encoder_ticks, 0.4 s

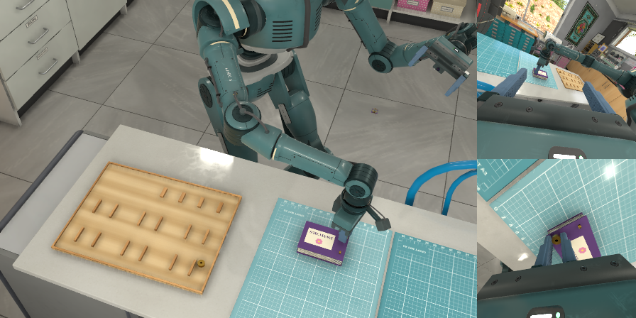R joints 76 25 -83 55 -101 84 12, 597 -213 51, -1 0 -100, 30 -95 0, 17. L joints 24 20 11 106 -80 88 -27, 464 168 287, 23 -97 -7, -92 -24 32, 110. Torso joints 339. Base. Camera 1038 -866 1136, -55 40 -74, 58 81 0
2911,2334,1104,2675,900,3005,2189,17,2327,2277,2175,3259,1142,3044,1740,110,339,0,0,2048

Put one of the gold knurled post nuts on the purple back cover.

2899,2329,1128,2668,878,3016,2780,10,2327,2277,2174,3258,1142,3044,1740,110,339,0,0,2048
